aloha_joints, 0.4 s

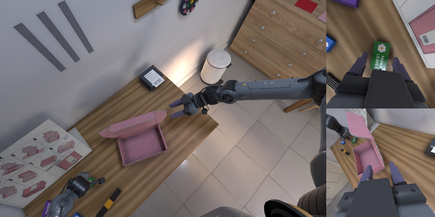R joints 67 58 -116 97 -5 22 61, 444 -168 201, 18 81 -56, 93 -32 -17, 50. L joints -16 40 -21 99 -26 -69 127, 303 387 34, 12 32 -94, 93 -37 0, 74. Torso joints 580. Base. Camera 212 -21 927, 34 -14 -93, -38 -93 0
[-0.283, 0.701, -0.361, 1.728, -0.453, -1.199, 2.209, 0.79, 1.175, 1.012, -2.017, 1.692, -0.090, 0.386, 1.068, 0.53, 0.580, 0.000, 0.000, 0.000]

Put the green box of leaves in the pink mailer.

[-0.251, 0.705, -0.417, 1.667, -0.397, -1.160, 2.186, 0.15, 1.176, 1.012, -2.017, 1.692, -0.090, 0.387, 1.068, 0.53, 0.580, 0.000, 0.000, 0.000]
